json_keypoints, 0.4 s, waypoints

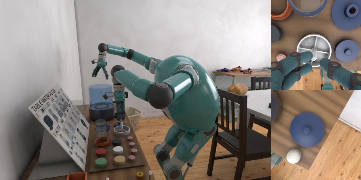R 518 -324 223, 14 9 -99, 53 -85 0, 126, tips 0 -94 133, 12 93 135, -12 93 134. L 427 206 96, -1 0 -100, 0 -100 0, 11, tips 0 15 145, 12 -13 146, -12 -13 146. Base. Camera 515 1054 438, -19 -95 -23, -98 20 -2
{"right": {"points": [500.6, -335.0, 341.4, 479.3, -261.9, 223.3, 556.3, -386.0, 223.0], "thumb": [0.0, -94.1, 132.6], "index": [11.5, 92.7, 134.6], "middle": [-11.5, 93.0, 134.3]}, "left": {"points": [427.4, 205.6, 215.9, 426.6, 190.5, 95.8, 426.6, 221.8, 95.9], "thumb": [0.0, 15.2, 145.4], "index": [11.5, -13.2, 146.2], "middle": [-11.5, -13.2, 146.2]}, "base": [0.0, 0.0, 0.000]}

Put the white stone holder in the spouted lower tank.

{"right": {"points": [500.4, -335.0, 341.1, 479.1, -261.9, 223.0, 556.1, -386.0, 222.7], "thumb": [0.0, -94.3, 132.4], "index": [11.5, 93.1, 134.3], "middle": [-11.5, 92.5, 134.6]}, "left": {"points": [424.0, 206.6, 210.5, 423.3, 193.8, 90.4, 423.3, 220.0, 90.5], "thumb": [0.0, 11.4, 143.7], "index": [11.5, -12.0, 146.3], "middle": [-11.5, -12.0, 146.3]}}
